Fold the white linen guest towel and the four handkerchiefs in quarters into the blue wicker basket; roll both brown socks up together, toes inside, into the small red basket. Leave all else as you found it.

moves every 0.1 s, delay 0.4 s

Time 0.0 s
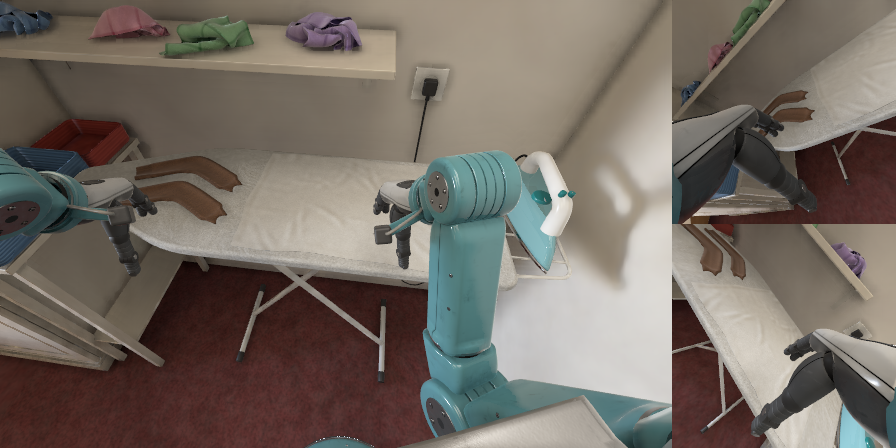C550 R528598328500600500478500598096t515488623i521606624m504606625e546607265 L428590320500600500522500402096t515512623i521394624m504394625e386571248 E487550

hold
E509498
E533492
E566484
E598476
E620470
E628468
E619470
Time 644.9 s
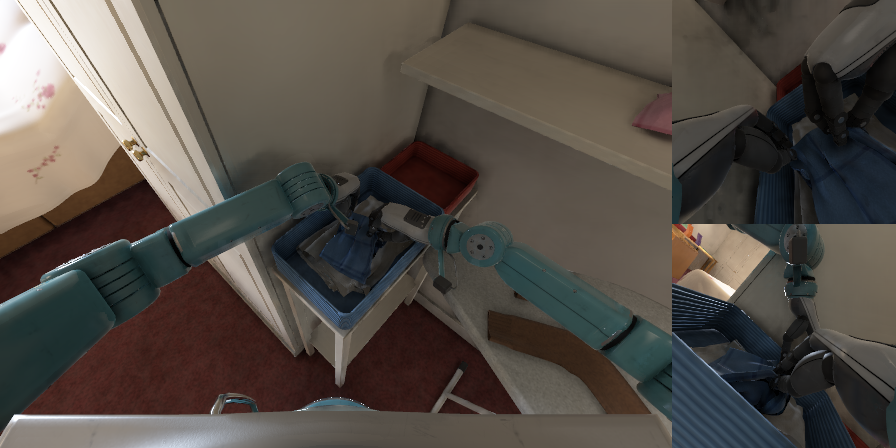C555 R525630338460587530430450551000t516540625i523551626m506548626e607592257 L511630352508599509454511412000t520455623i520442624m505453624e433585287 E500554

R510505513497502496500 L510505512502500499500
R510505512497501496500 L510505512502500499500
R510506512497501496500 L510506512
R509507511497501496500 L509507510501500499500
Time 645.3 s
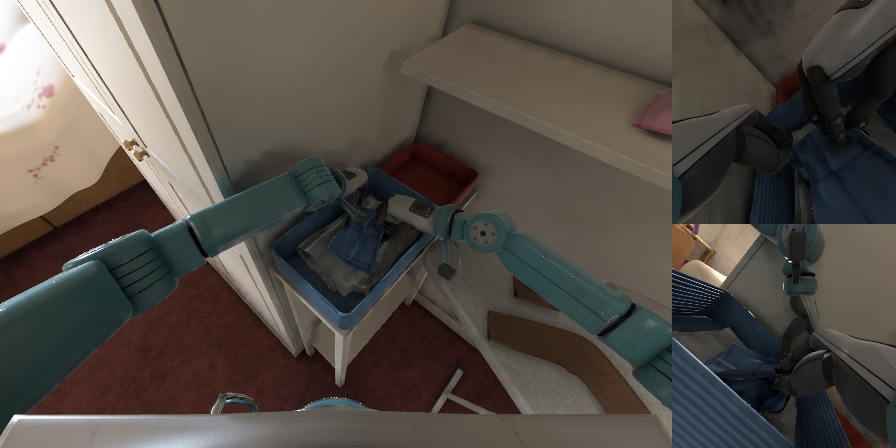C555 R530632343464589528430454555000t516540625i523551626m506548626e606591260 L515632357510599509454513412000t520455623i520442624m505453624e439583289 E500554

R507506509497501496500 L508506508
R505504507498501497500 L506505507
R504504505499501498500 L504503505
R503502503499500499500 L502502502
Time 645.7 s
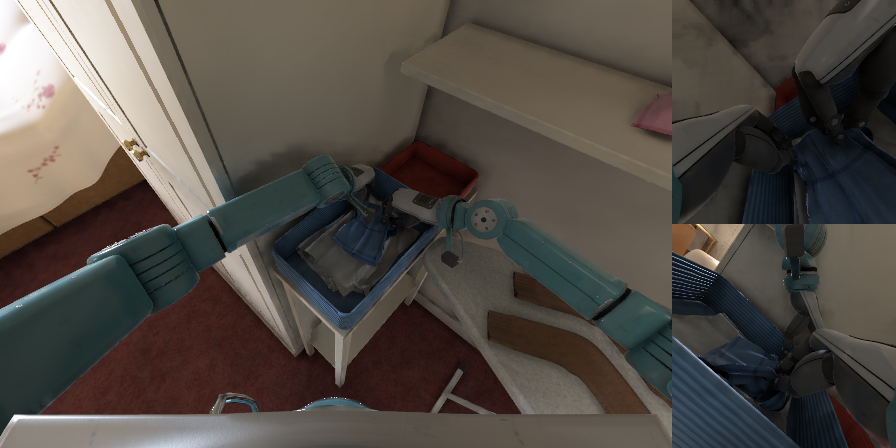C555 R534634348469592525429460558000t517540625i523551626m506548626e605589264 L519634362511599511454515412000t520455623i520442624m505453624e446581290 E500554

L500501501501500499500
R500500500
hold
hold
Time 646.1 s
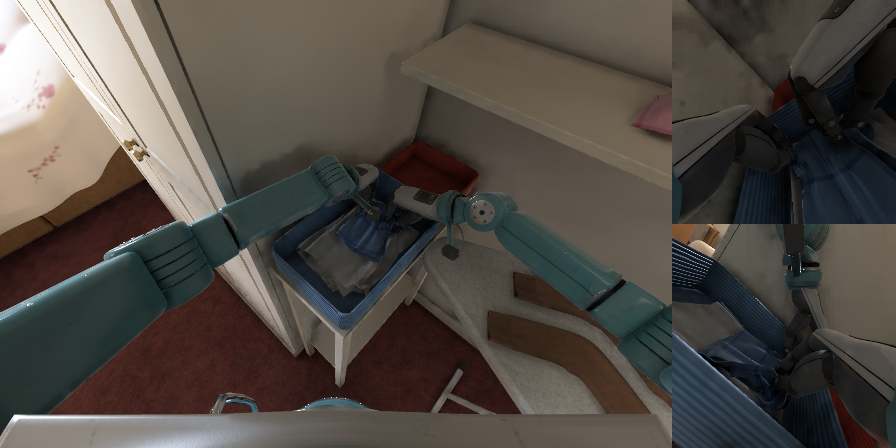C555 R536636351473594522428465560000t517540625i523551626m506548626e604589267 L522636365512599512454516412000t520455623i520442624m505453624e451580291 E500554

hold
R501501500499500499500 L501501500
R502502501499500498500 L501502501
R503502501498501498500 L501502502
R504502501498501497500 L501503502
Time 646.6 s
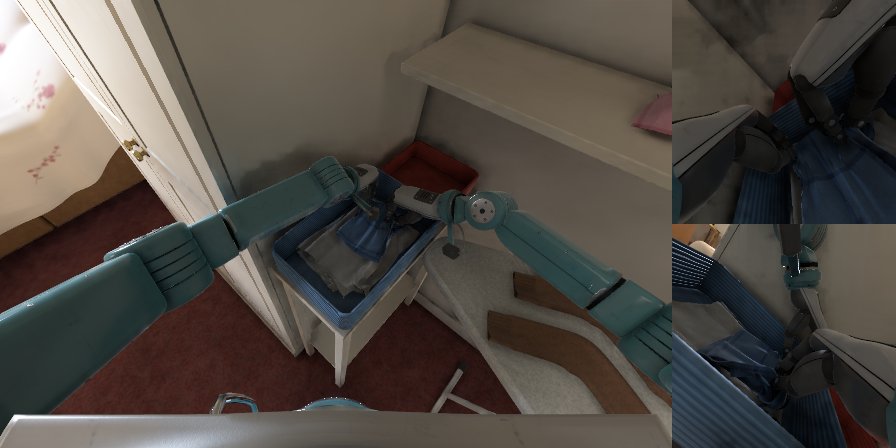C555 R537636351473594522428465560000t517540625i523551626m506548626e603588267 L522637365512598512454517413000t520455623i520442624m505453624e451580291 E500554

R504502501498500496500 L502503503500499500500e504495503
R504503501497500497500 L502503503e504494504
R504503501497500497500 L501503503e504495503
R504503500498500497500 L501504502e503496502
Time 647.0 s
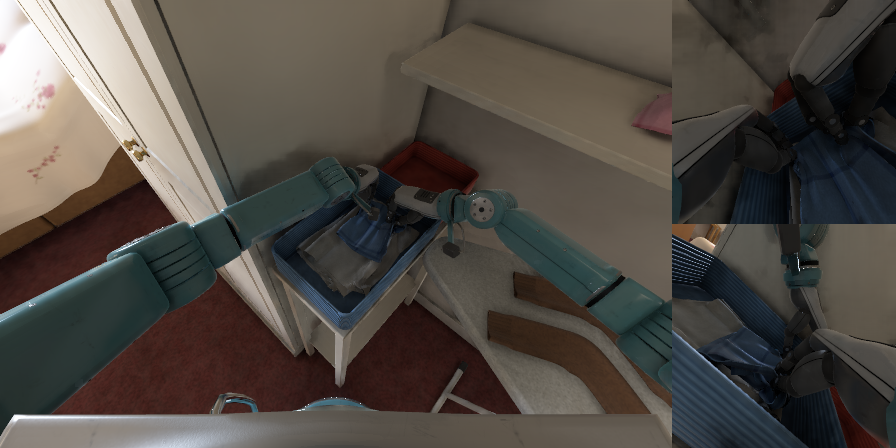C555 R538637351476595520427469561000t517540625i523551626m506548626e603588268 L523637366512598512454517413000t520455623i520442624m505453624e452580291 E500554

R503502500498500497500 L500503502e503496503
R503502500498500498500 L500502502e502496502
R502501501499500498500 L500501502e501496502
R502501500 L499501501e500498502
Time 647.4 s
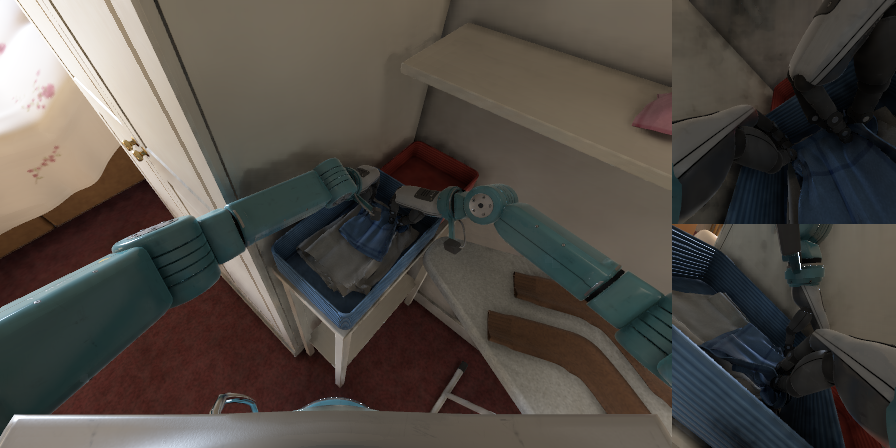C555 R539638352480597517426474562000t517540625i523551626m506548626e603587269 L523639367512598512455517412000t520455623i520442624m505453624e454578292 E500554

hold
R500500500500500500500 L500500500
hold
L499500501
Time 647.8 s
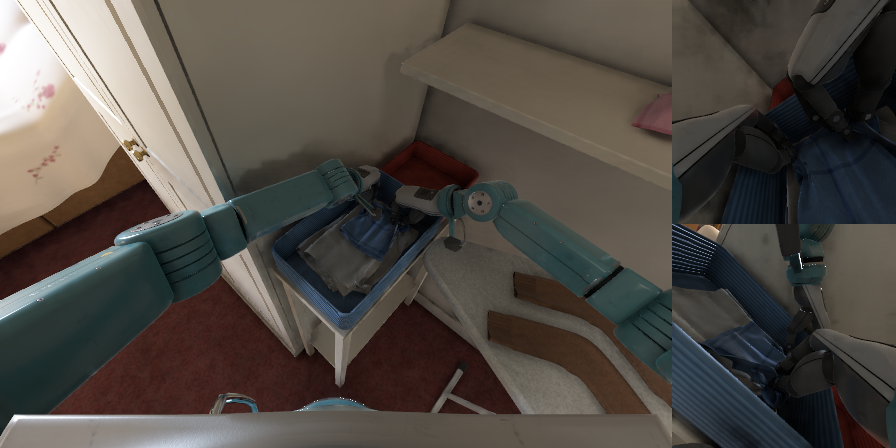C555 R540639352483597515425478562000t517540625i523551626m506548626e603587270 L524640367512598512455517412000t520455623i520442624m505453624e455577293 E500554

hold
hold
hold
hold
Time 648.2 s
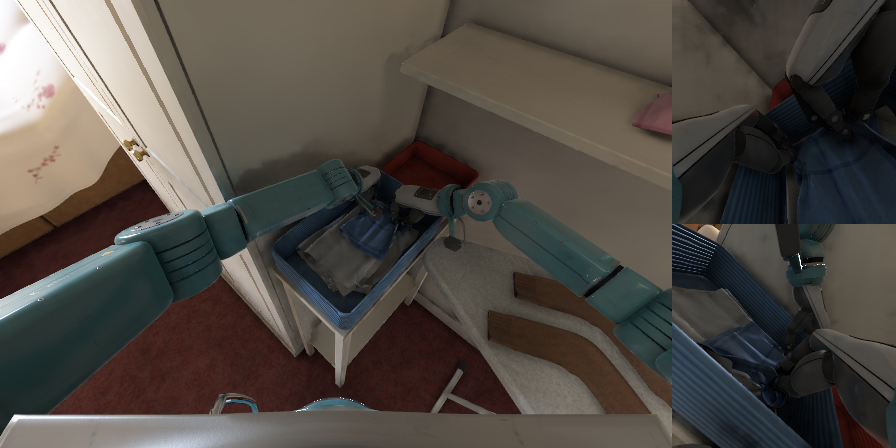C555 R540639352483597515425478562000t517540625i523551626m506548626e603586271 L524640367512598512455517412000t520455623i520442624m505453624e455576293 E500554

R500500499t502529486i496481491m499491494 Lt499480490i500513495m499505497
Rt500514494i498496498m498501497 L499501500t497495497i501505498m499496500
R500500500t499497498i499507499m499512500 Lt496511501i501496500m499485501e499497502
R499500501t499491500i499511500m499512500 L500501499t495516502i501494501m500485501
R498500502500500501500t499489500i499512499m500512500 L501501499t495518502i500493501m500485501e499496503
R498500501i499507500m499505500 Lt498510501i500496501m500493501e500496503
R498499501t500497500i499501499 Lt499503500
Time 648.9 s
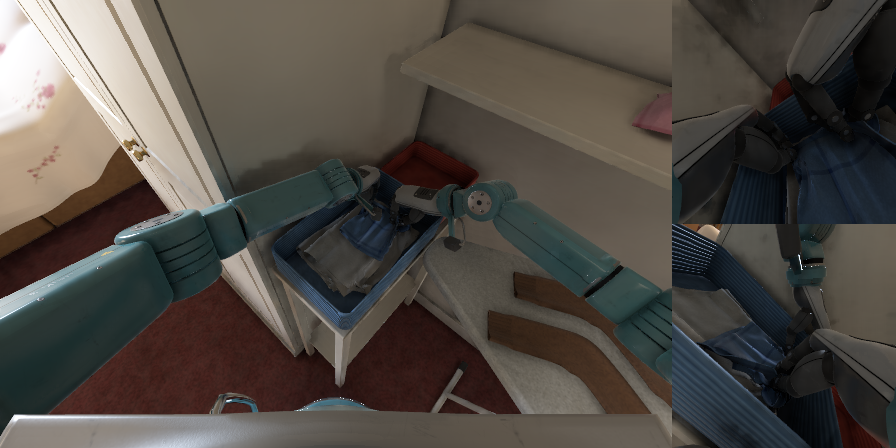C555 R540639352483597515425478562000t517540625i523552626m505550626e603587270 L524640368512598512455517412000t520455623i521441624m504452624e455576293 E500554

Ri500498500m500499500 L501501499t500499500
R499500501
Rt500503500i500499500 L500501500m500501500e500497502
Rt500501500
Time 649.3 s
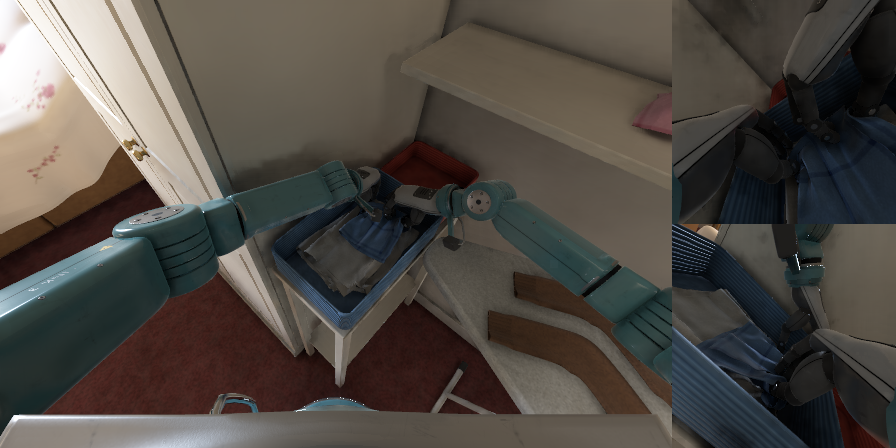C555 R540639352482597515425477562017t515532624i521564625m504563625e602587271 L524640367512598513455517412022t515472624i521435625m504435625e455575294 E500554

hold
Rt500499500
R500499499 L500498500
R502497498 L500495500
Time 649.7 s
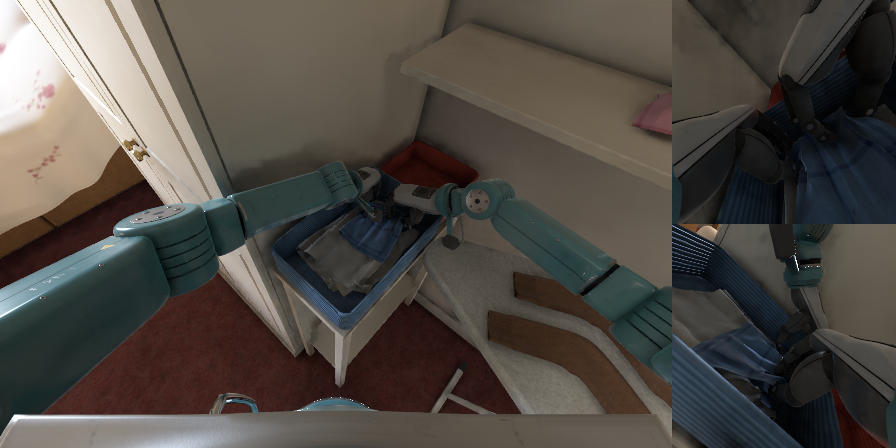C555 R539639353482597515425477562016t515531624i521562625m504562625e602587271 L524641367512598512455517412021t515471624i521435625m504435625e455574294 E500554

R504494497 L499490499
R505490495 L498485498
R506487493 L498482496
R506484491 L497482493
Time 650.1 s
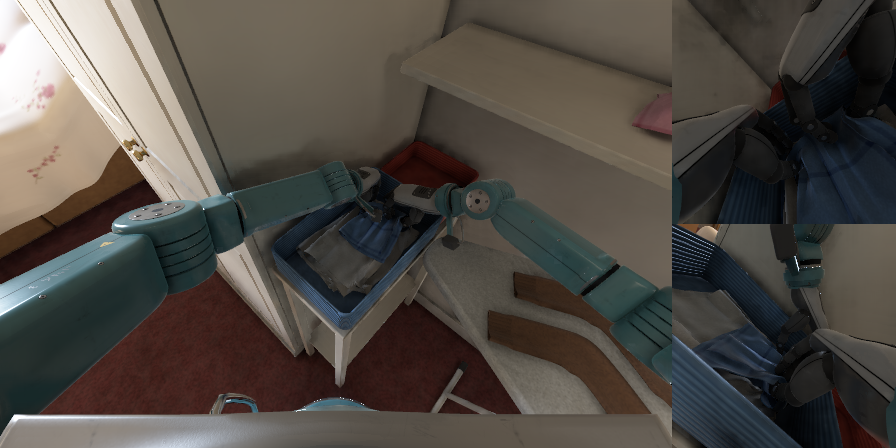C555 R539638352482597515425477562015t515532624i521562625m504562625e602587271 L524640367512598512455517412021t515471624i521435625m504435625e455574295 E500554

R504482489499500499500 L496483490
R500482485 L495484487499501501500
R497482482499500499500 L494485484
R496482480 L494487482
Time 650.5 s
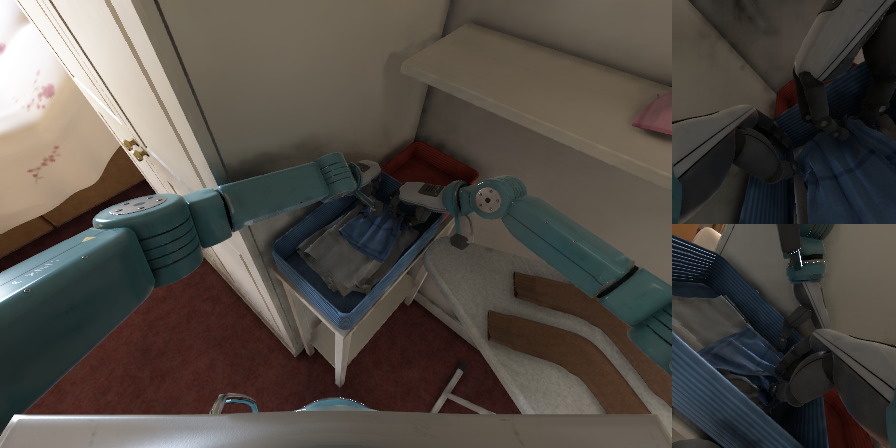C555 R542634350483597515425477562015t515532624i521562625m504562625e606585269 L523633366512598513455517412021t515471624i521435625m504435625e450573296 E500554

R495482479499500499500 L493488482499500501500
R494484479 L491488483e482495501
R495486480499500499500 L490488483499501501500
R495487480498500499500 L490489483
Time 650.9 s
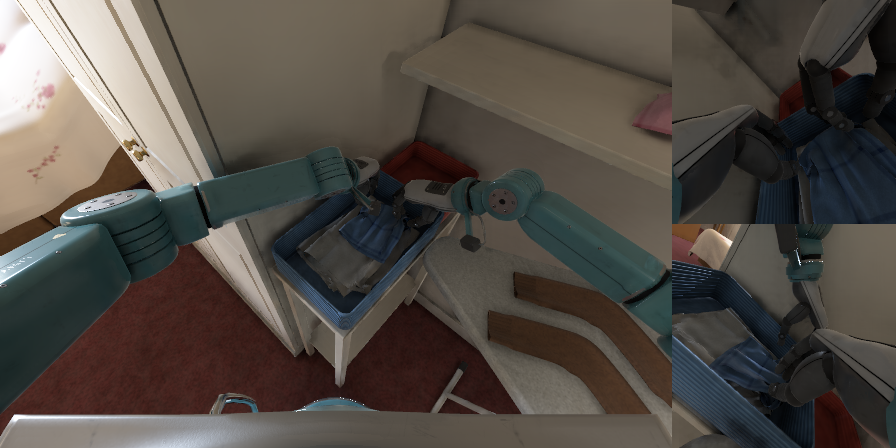C555 R542627344484598514425479562015t515532624i521562625m504562625e611583266 L521627361512599512454516412021t515471624i521435625m504435625e442572297 E500554

R495487479 L489489483498501501500
R494487478499499499500 L487490483498501502500
R494488478499499499500 L487490482
R494489478499500499500 L486490482499501501500
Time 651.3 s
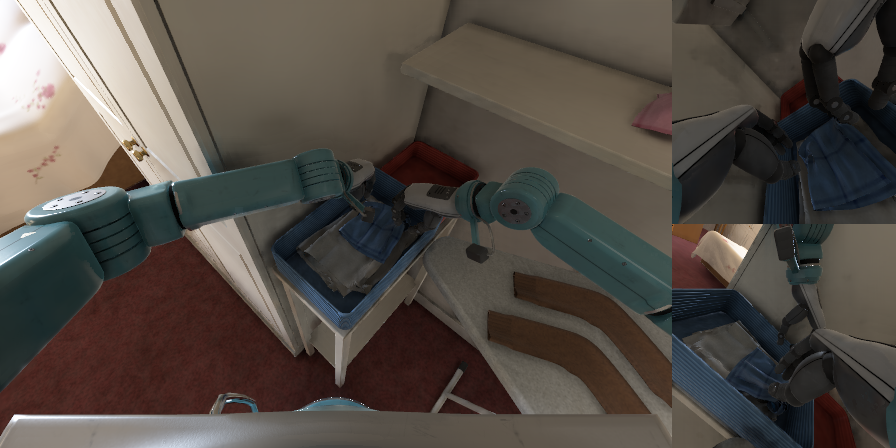C555 R539619334486598513425481563015t515532624i521562625m504562625e615581263 L517621352510599511454515413021t515471624i521435625m504435625e434571297 E500554

R493490478499500499500 L486491483498501501500
R493492480498500499500 L487492484498501501500
R495494483 L488494486499501501500
R496495487499500499500 L490496490
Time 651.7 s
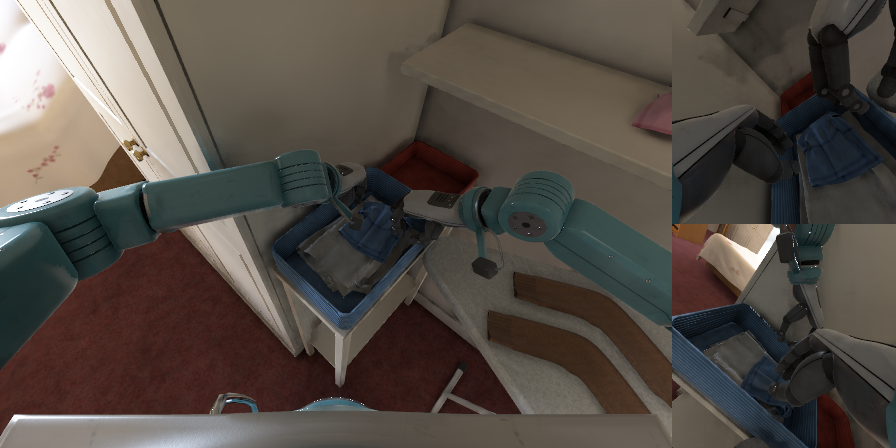C555 R537613324487598511424483563015t515532624i521562625m504562625e617580260 L511617344509599510452513413021t515471624i521435625m504435625e426570295 E500554

R497497491 L494497494
L497499497
hold
L500500500
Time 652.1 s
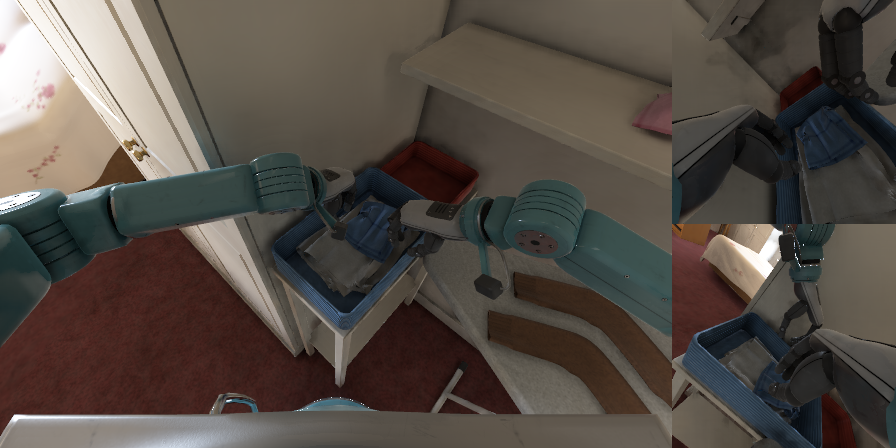C555 R534610316488599510424485563015t515532624i521562625m504562625e618580258 L505614338508599508451511413021t515471624i521435625m504435625e419569294 E500554

hold
R500499500
R500496500 L500497500
R500492500e500492500 L500492500e502498497
R500488500e500486498 L500487500e503496493
R500484500e499482497 L500484500e504492492
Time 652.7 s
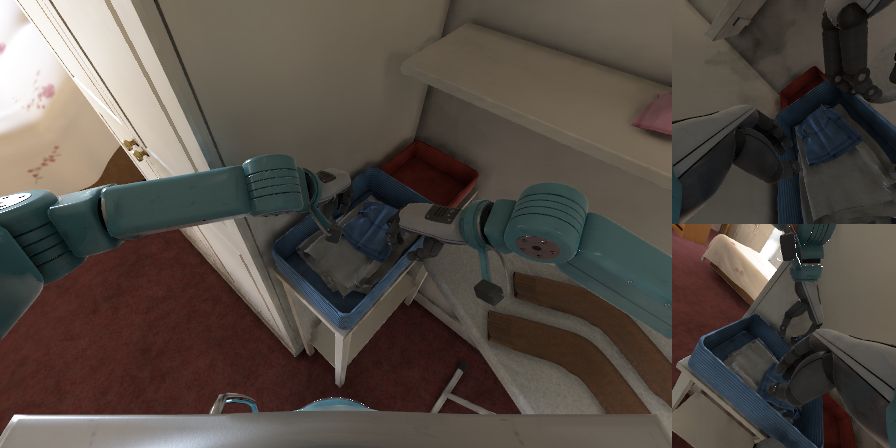C555 R534609315489599509424485563015t515532624i521562625m504562625e618580258 L504613336508599508451510413021t515471624i521435625m504435625e417568293 E500554

R500481499e499480498 L500481500e504489492
R500477500e499478499 L500477500e504486493
R500473500e499477500 L500473500e504484494
R500474500e499477500 L500475500e503483495
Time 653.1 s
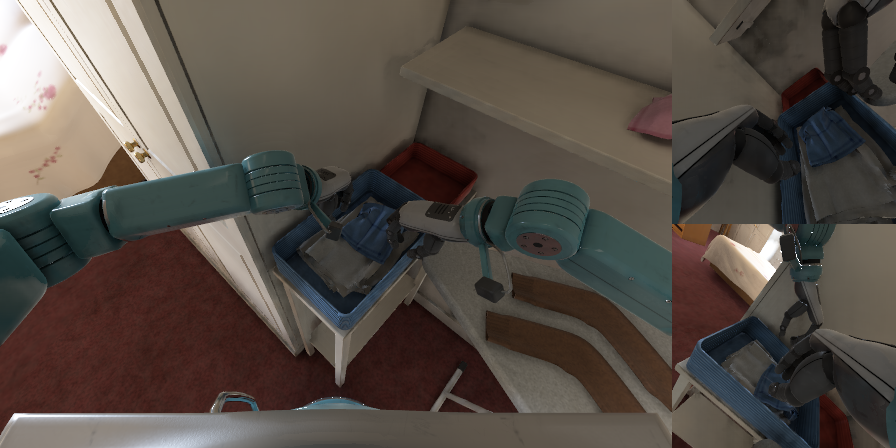C555 R534609315489599510424485563015t515532624i521562625m504562625e618579259 L504612337507599508451510413021t515471624i521435625m504435625e418569292 E500554

R500478500e499478499 L500478500e503483495
R500479500e499479499 L500478500e503483495
R500479500e499479499 L500478500e503483496
R500480500e499479499 L500480500e503483496
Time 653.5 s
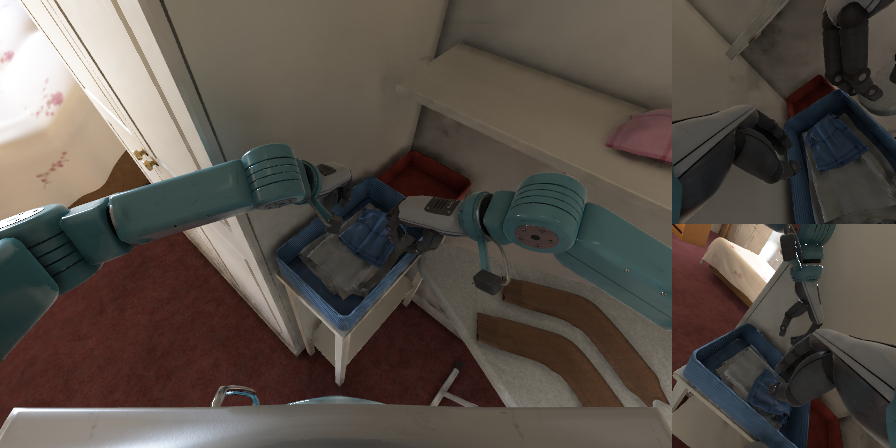C555 R534608317489599510424485563015t515532624i521562625m504562625e618580261 L504611339508599508451510413021t515471624i521435625m504435625e419573291 E500554

R499480500e499479499 L500481500e503483496
R500480500e499479498 L500481500e502482496
R500479500e500479498 L500479500e502482497
R500480500e500479499 L500480500e502483497
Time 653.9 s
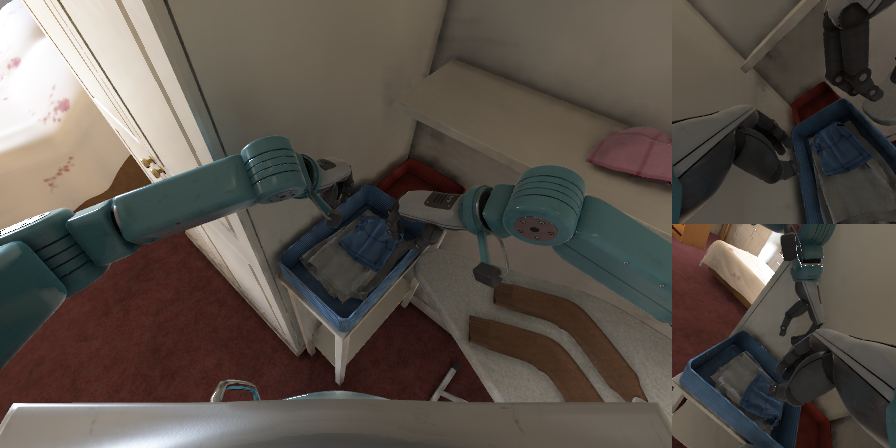C555 R534607319489599509424485563015t515532624i521562625m504562625e618579262 L504611341508599508451510413021t515471624i521435625m504435625e420575291 E500554

R500479500e500479500 L500480500e502483497
R500480501e499480499 L500480500e502483497
R500481500e499480498 L500480500e502483497
R500480500e500480499 L500480500e503483497
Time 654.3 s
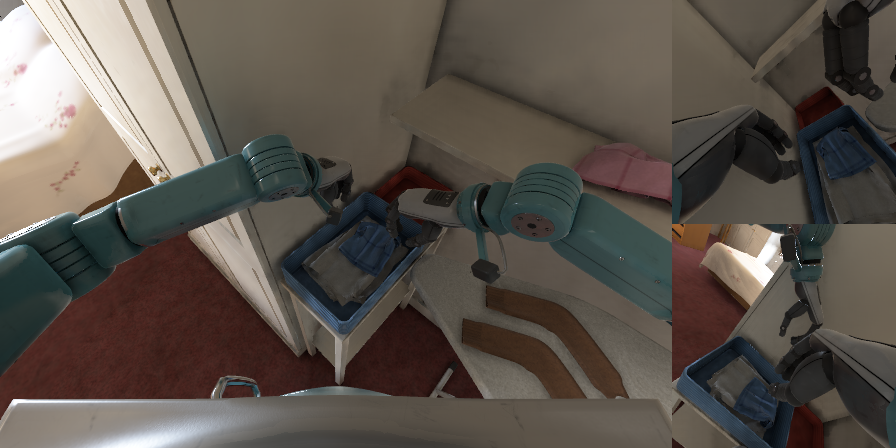C555 R534608320489599509424485563015t515532624i521562625m504562625e617578263 L504611342508599508451510413021t515471624i521435625m504435625e421575291 E500554

R500481500e500480499 L500481500e503483497
R500481500e500480499 L500481500e502483497
R500480500e500480499 L500480500e502483497
R500479500e500479500 L500479500e503483498
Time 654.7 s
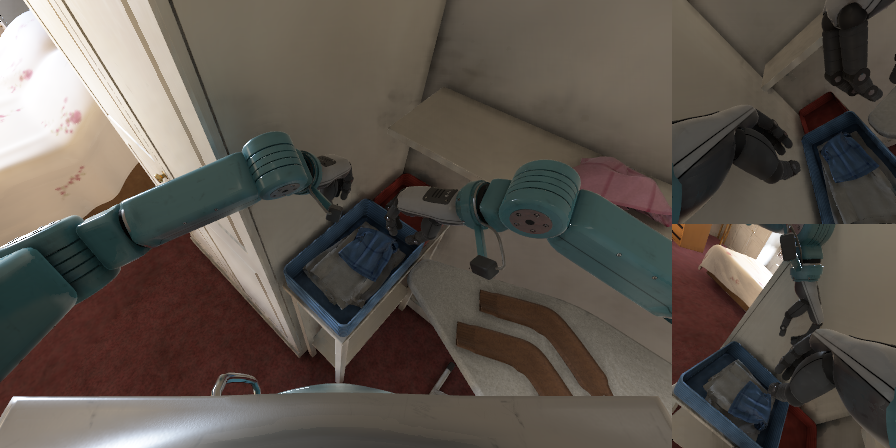C555 R534608321489599509424485563015t515532624i521562625m504562625e617579264 L504611343508599508451510413021t515471624i521435625m504435625e422578290 E500554

R500480500e500480500 L500480500e503483498
R500480500e500480499 L500480500e503484497
R500480500e500480499 L500480500e503483497
R500480500e500480499 L500480500e503483497
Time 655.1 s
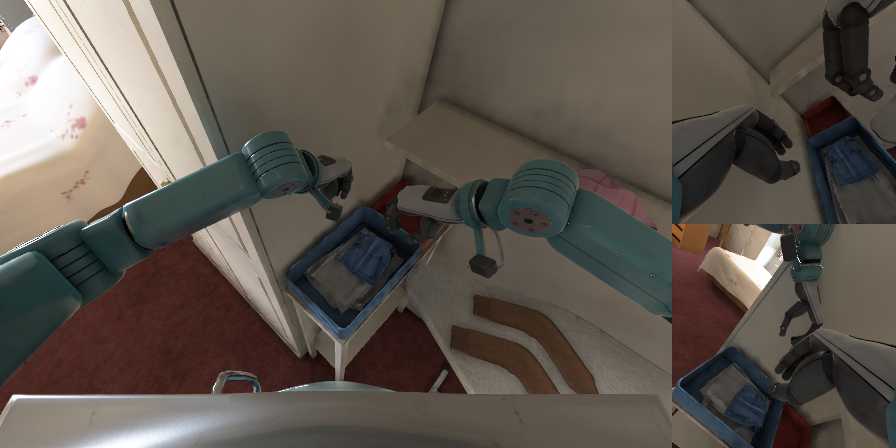C555 R534608322489599509424485563015t515532624i521562625m504562625e617578264 L504611344508599508451510413021t515471624i521435625m504435625e423578290 E500554

R500480500e500480499 L500480500e504484497
R500482500e500480499 L500482500e504485496
R500486500e500481498 L500486500e504487495
R500491500e500487498 L500491500e504493495
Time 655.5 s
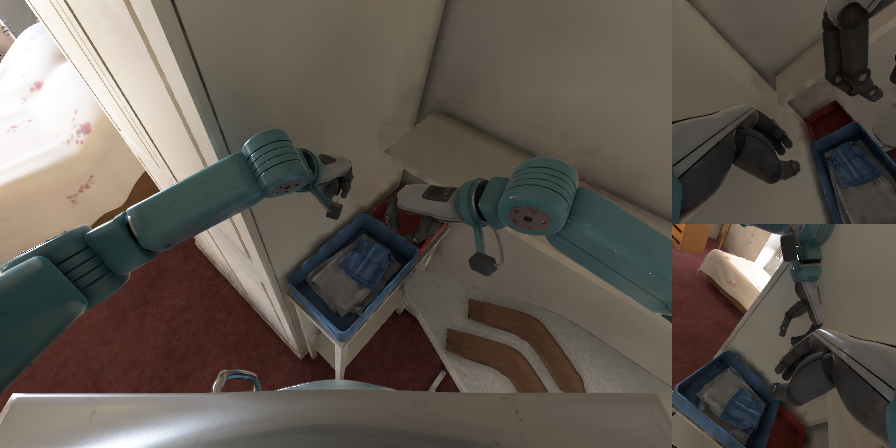C555 R534608323489599509424485563015t515532624i521562625m504562625e617579264 L504611345508599508451510413021t515471624i521435625m504435625e424581289 E500554

R500495500e500495499 L500495500e504499496
Le503502498
hold
hold
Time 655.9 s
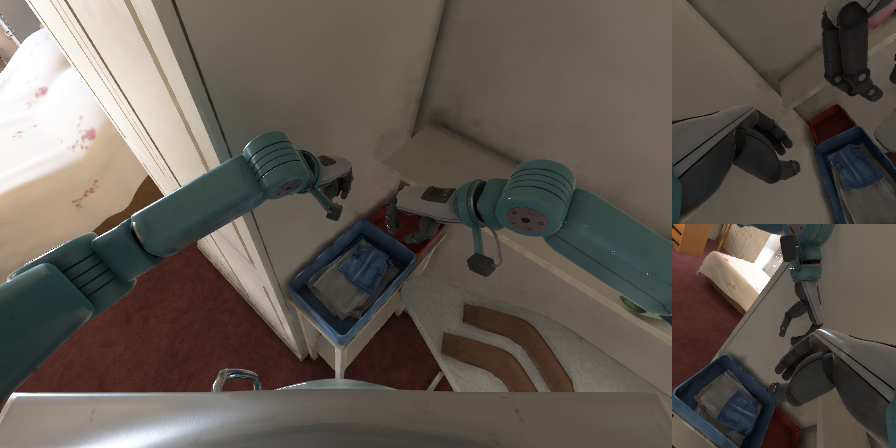C555 R534609323489599509424485563015t515532624i521562625m504562625e617578264 L504612345508599508451510413021t515471624i521435625m504435625e425582287 E500554

L500500500 E497499
E481496
E451491
E418486
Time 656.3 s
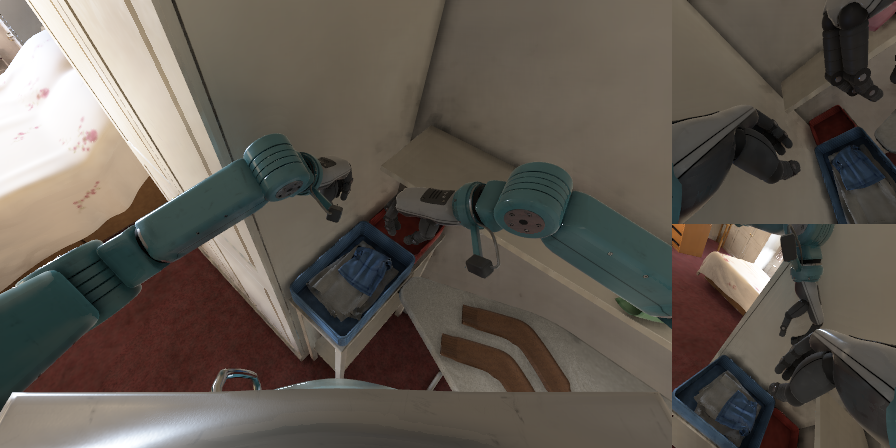C555 R534610323489599509424485563015t515532624i521562625m504562625e616580264 L504613345507599508451510413021t515471624i521435625m504435625e426585286 E500554

E390481
E376478
E377478
E395481
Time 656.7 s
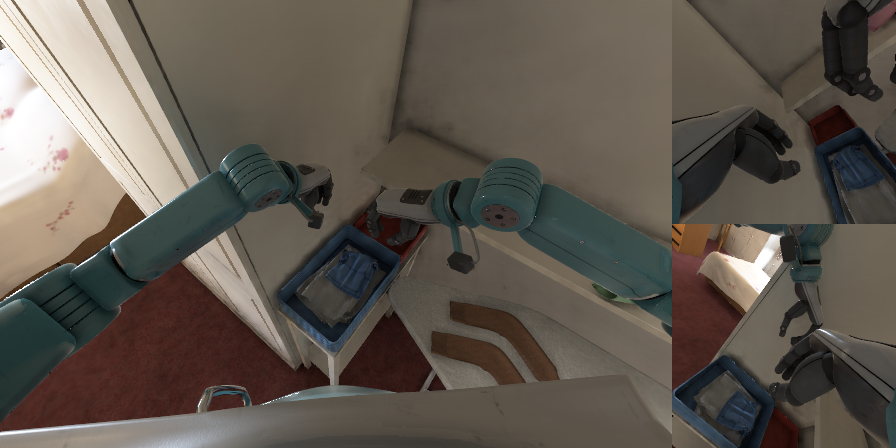C554 R526610325488599509419485557015t515532624i521562625m504562625e613580273 L495614344507599508458510410021t515471624i521435625m504435625e422586280 E495554

E425487
hold
hold
hold
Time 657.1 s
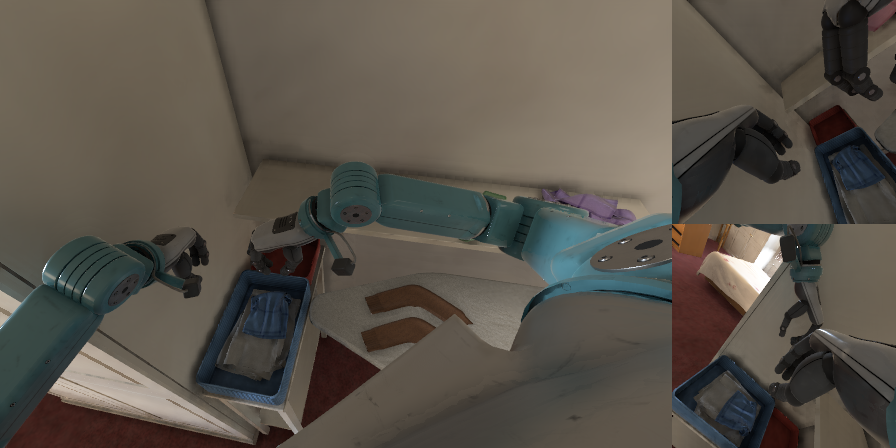C549 R477612322485599502402485510015t515532624i521562625m504562625e579582319 L440616324502599511507510401021t515471624i521435625m504435625e408587232 E466548

hold
hold
hold
hold
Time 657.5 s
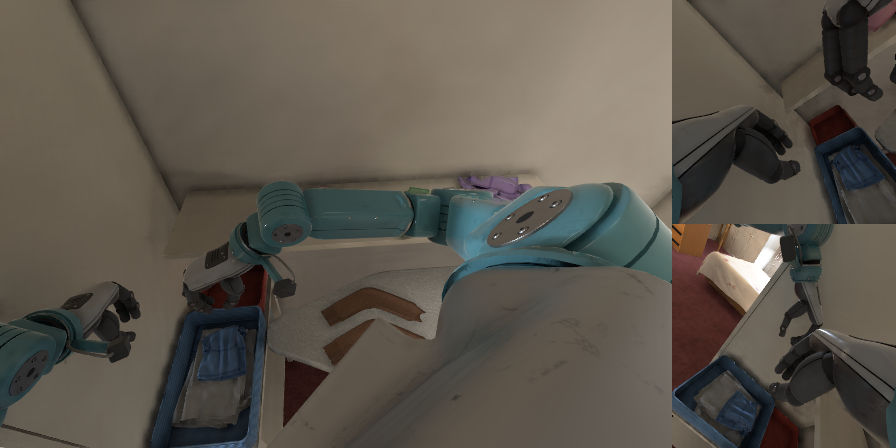C546 R454613312485599498402485485015t515532624i521562625m504562625e553583334 L418617304499599511532510406021t515471624i521435625m504435625e410588207 E452546

R505500507500502500500t500494500i500506500m500506500
R512499514500506500500t500489500i500510500m500510500
R520498522500509500500
R526497529500512500500i500506500m500506500
R531497534500515500500
R534497537500517500500
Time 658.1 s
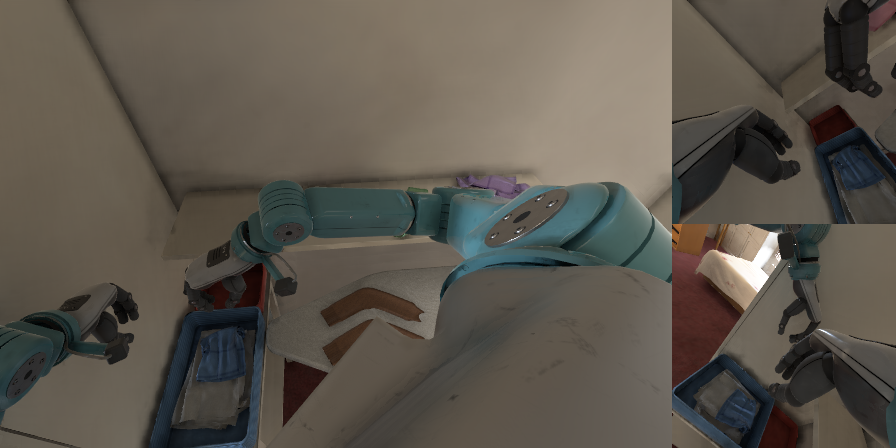C546 R455613313485599498402485486017t515531624i521563625m504563625e554583335 L418617304499599511533510406021t515471624i521435625m504435625e411588206 E451546

R536497537500518500500
R536498537500518500500
R535499535500518500500
R534499533500518500500
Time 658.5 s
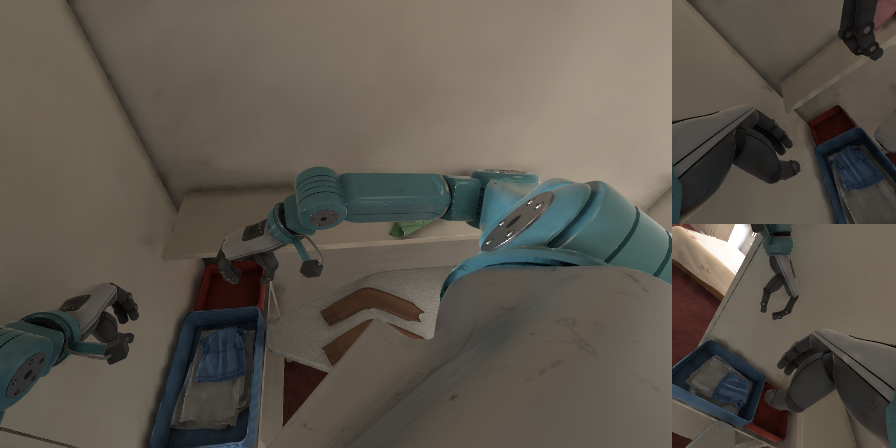C546 R467611327485599501401485506036t515521624i521572625m504573625e567575336 L418617304499599511533510406021t515471624i521435625m504435625e410588206 E451546

R534500531500519499500
R533500530500519499500
R532500529500519500500
R532500528500520500500
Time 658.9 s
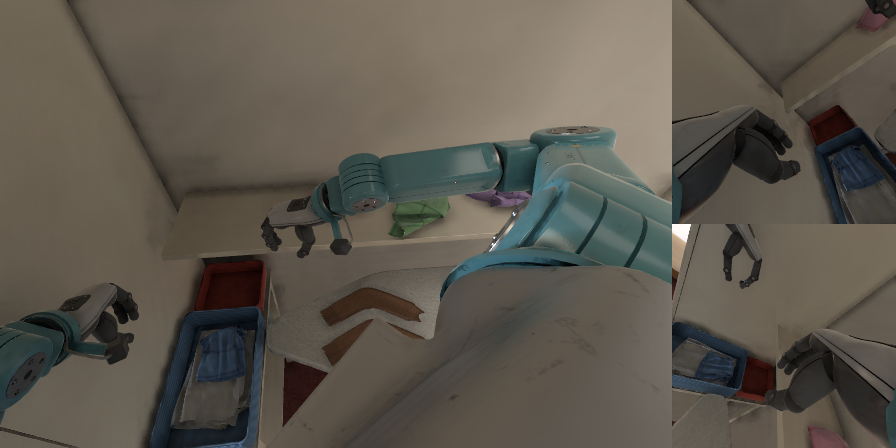C546 R481611341485599504406485530037t515521624i521573625m504573625e583558335 L418617304499599511533510406021t515471624i521435625m504435625e410588206 E451546

R533500527500520500500
R533501526500520500500
R533501525500520500500
R531502523500520500500
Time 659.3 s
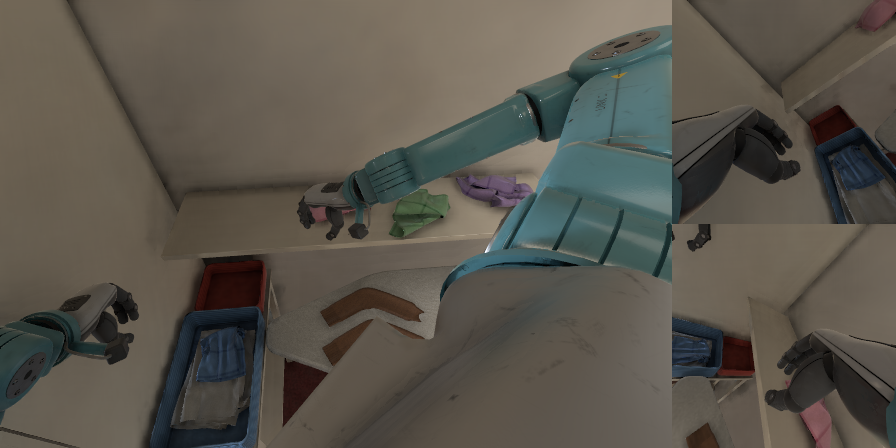C546 R495611354487599508417485554037t515521624i521573625m504573625e586532336 L418617304499599511533510406021t515471624i521435625m504435625e410588206 E451546

R528502520500518499500
R523502517500515499500
R518501512500511500500
R512501508501508500500
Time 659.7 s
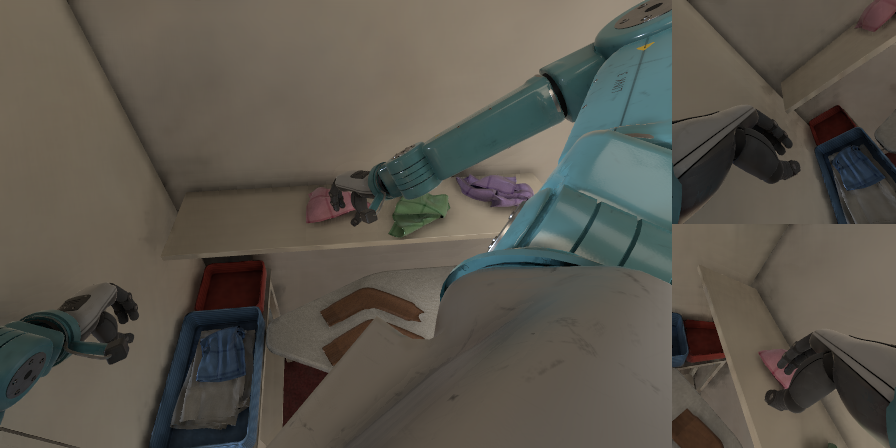C546 R511611367490599512440485579037t515521624i521573625m504573625e587522333 L418617304499599511533510406021t515471624i521435625m504435625e410588206 E451546

R506501503
hold
R500500500
hold
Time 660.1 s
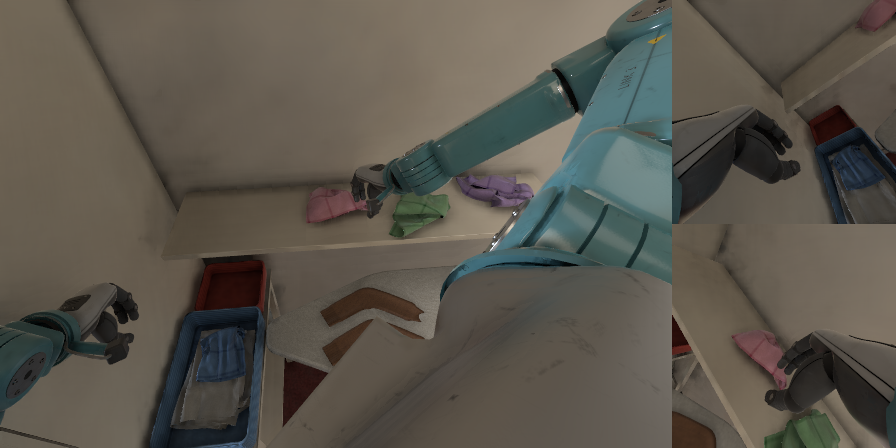C546 R520611373493599513456485589037t515521624i521573625m504573625e588520332 L418617304499599511533510406021t515471624i521435625m504435625e410588206 E451546

R499500500t500497500i500503500m500503500
R496500500499501499500t500492500i500508500m500508500
R491500501498502499500i500507500m500507500
R486500502497503499500
R481501503497503499500
R477501503496504499500
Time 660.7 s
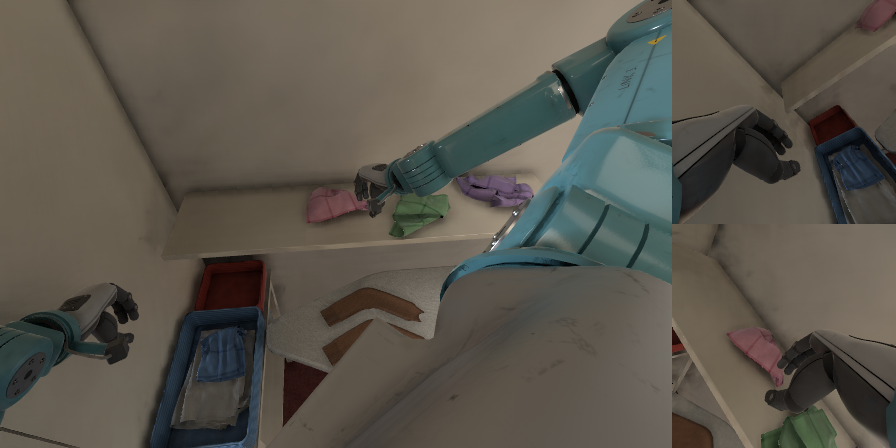C546 R522612374494599514459484590038t515520624i521573625m504573625e588520332 L418617304499599511533510406021t515471624i521435625m504435625e410588206 E451546

R475501504496504498500
R475502504496504498500
R476502504495505498500
R476502505495505498500
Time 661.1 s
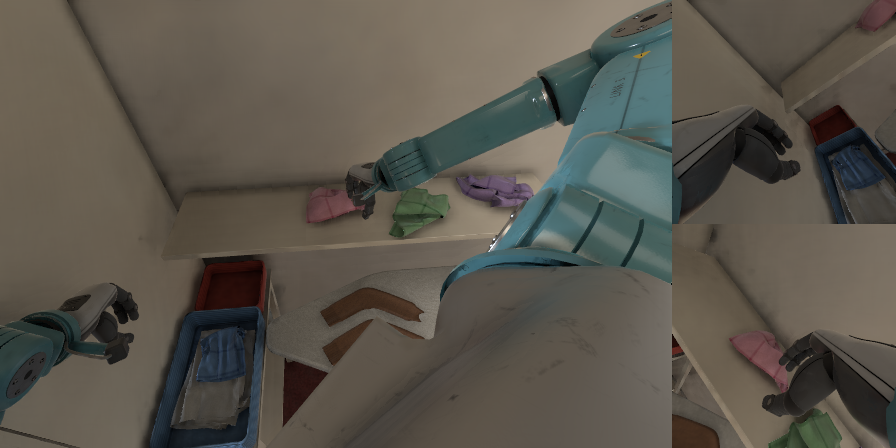C546 R516612375496599511462489592052t515513624i521580625m504580625e587527334 L418617304499599511533510406021t515471624i521435625m504435625e411588206 E451546

R476504505495504498500
R475507506495504499500
R475511507495504499500
R479514506495505498500
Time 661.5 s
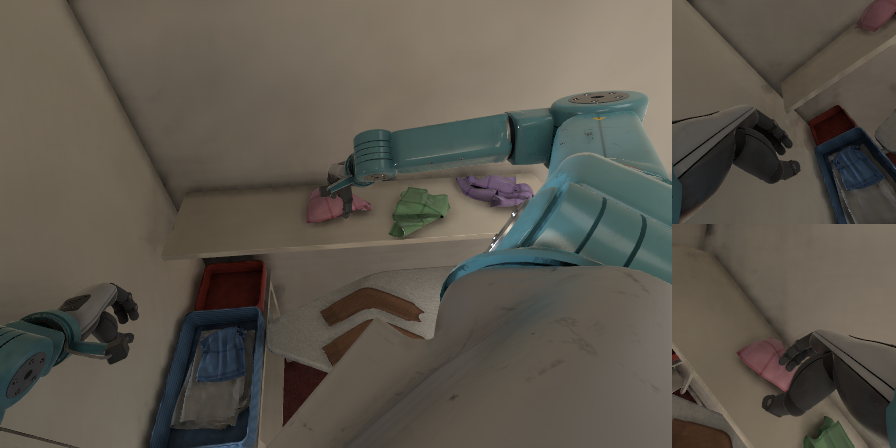C546 R507613376498600505468495595052t515513624i521580625m504580625e584551336 L418617304499599511533510406021t515471624i521435625m504435625e410588206 E451546

R485517504495504498500
R492518502
R498518501
R500515500
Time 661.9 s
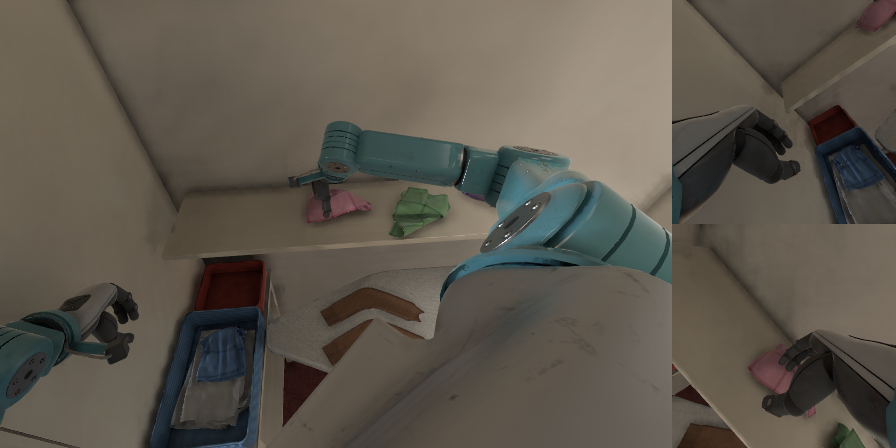C546 R495616378501600495475505597052t515513624i521580625m504580625e572568337 L418617304499599511533510406021t515471624i521435625m504435625e410588206 E451546

R500511500
R500506500
hold
hold
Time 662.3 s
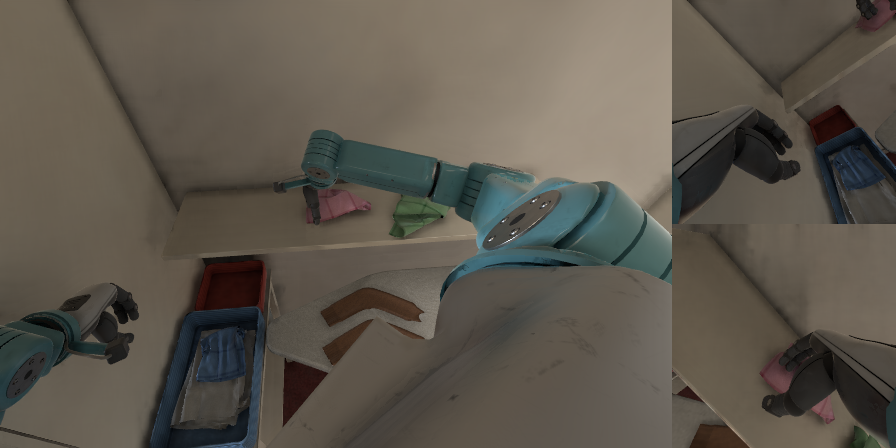C546 R491623379503599490479510597052t515513624i521580625m504580625e565574337 L418617304499599511533510406021t515471624i521435625m504435625e411588206 E451546

hold
R500501500
R500503500
R500505500
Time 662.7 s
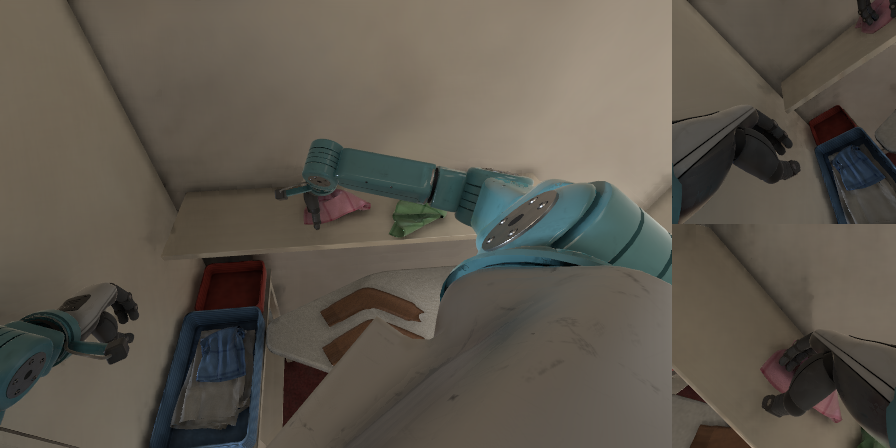C546 R491626379503599490479510597052t515513624i521580625m504580625e565576336 L418617304499599511533510406021t515471624i521435625m504435625e411588206 E451546

R500506500500501501500
R500506500
R501506500
R500507499
R500499500
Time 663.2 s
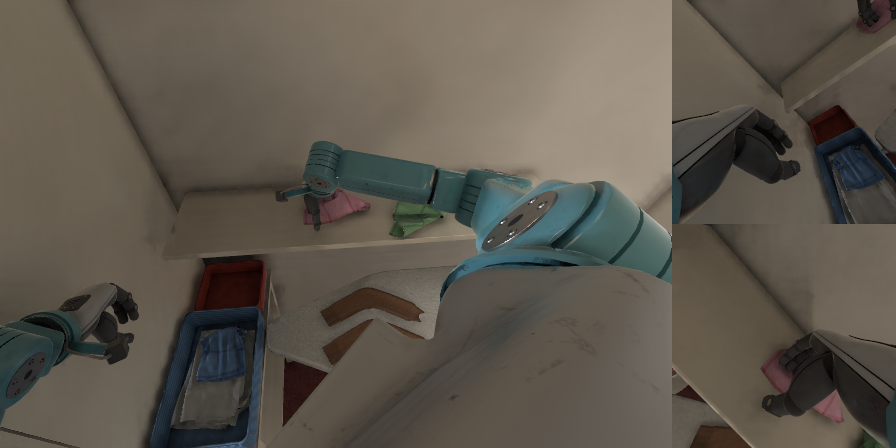C546 R491628379502600490479510597052t515513624i521580625m504580625e565576336 L418617304499599511533510406021t515471624i521435625m504435625e410588206 E451546

Rm500502501
R500500500m500502501
hold
Rm500502501
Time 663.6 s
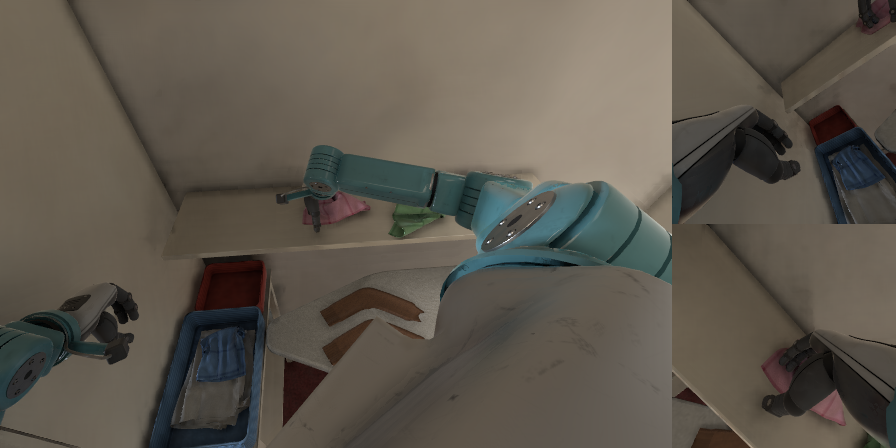C546 R491629380501600491479509597051t515513624i521580625m504579624e565577336 L418617304499599511533510406021t515471624i521435625m504435625e410588206 E451546

hold
R500501499
R501501497m500501501
R501501494
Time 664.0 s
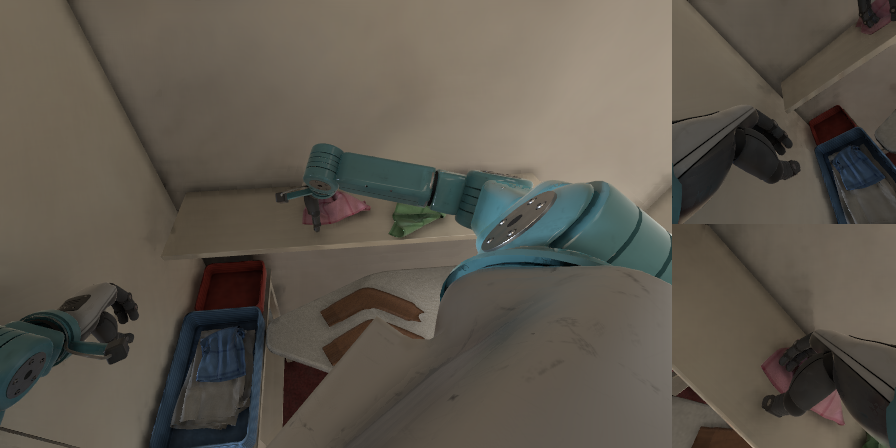C546 R491628379502600491479510597052t515513624i521580625m504580625e565577336 L418617304499599511533510406021t515471624i521435625m504435625e410588206 E451546

R501502490
R501502488500500500500
R501502486501500500500m500499500
R501502485
R501502486500499500500
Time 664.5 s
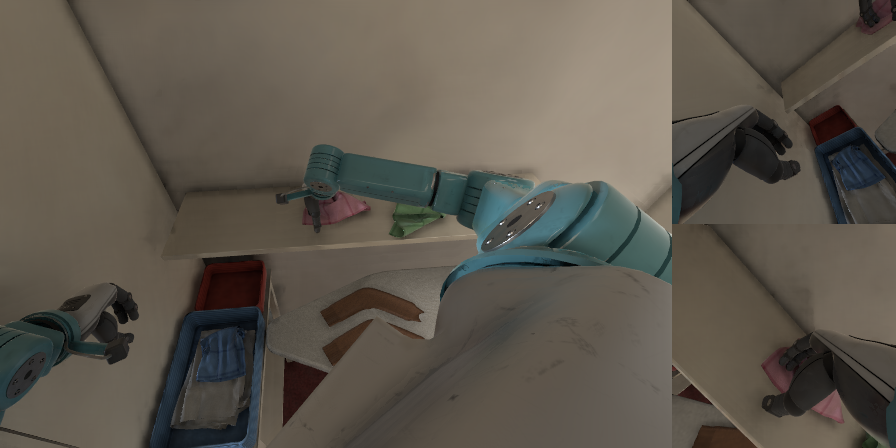C546 R491628378502600491479509597053t515513624i521580625m504582626e565576336 L418617304499599511533510406021t515471624i521435625m504435625e410588206 E451546

R501502487501499500500m500498500
R501502488
R501503489503500500500
R501503490507500501500
